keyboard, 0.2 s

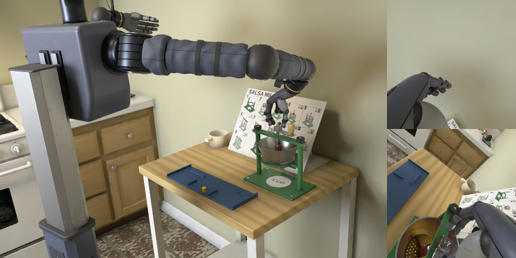R 262 451 1293, 0 100 -4, -60 3 80, 38, tips 14 21 124, 24 73 125, 6 73 125, -10 41 66, -21 40 59. L -165 83 1613, 98 19 0, 3 -16 -99, 96, tips 15 12 123, 21 -106 124, 4 -106 125, -13 -107 122, -28 -104 102. Base. Camera 693, -3 33 94, 100 8 0

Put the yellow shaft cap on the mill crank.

R> a1 r21 z2
